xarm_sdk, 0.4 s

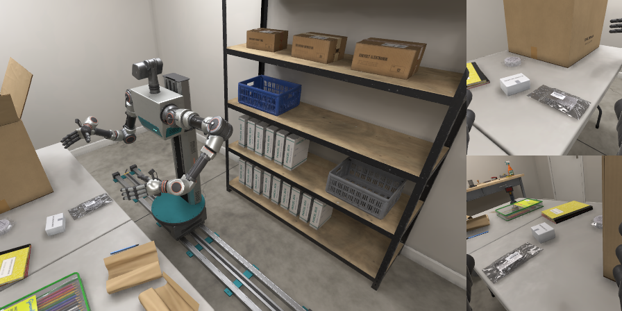R 532 -169 970, 67 74 -7, 73 -67 -12, 126, tips 0 -75 145, 23 74 147, 0 74 147, -23 74 147. L 488 467 974, 59 -80 -7, -81 -59 -7, 126, tips 0 76 145, 23 -74 147, 0 -74 147, -23 -74 147. Base. Camera 875 1560 1803, -59 -61 -53, -72 70 -1
right.set_servo_cartesian([532.3, -168.7, 970.3, -120.2, -82.0, -12.3])
right.set_gripper_position(850)
right.move_thumb(0.0, -75.3, 145.1)
right.move_index(23.0, 73.6, 146.8)
right.move_middle(0.0, 73.6, 146.8)
right.move_ring(-23.0, 73.6, 146.8)
left.set_servo_cartesian([487.5, 466.8, 973.6, -136.6, -84.4, -97.3])
left.set_gripper_position(850)
left.move_thumb(0.0, 75.8, 144.9)
left.move_index(23.0, -74.1, 146.5)
left.move_middle(0.0, -74.1, 146.5)
left.move_ring(-23.0, -74.1, 146.5)
base.move(0.0, 0.0, 0.0)

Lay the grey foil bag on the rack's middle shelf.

base.move(0.0, 0.0, 1.1)
